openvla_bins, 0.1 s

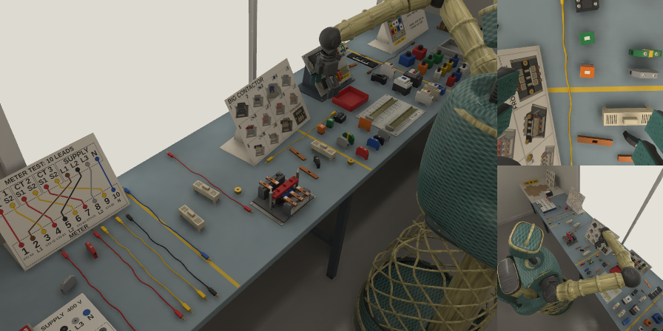R 312 -315 1958, -1 74 67, 47 59 -65, 110. Base. Camera 1298, 0 -74 -67

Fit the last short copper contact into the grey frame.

132 111 142 129 132 131 251 128 128 128
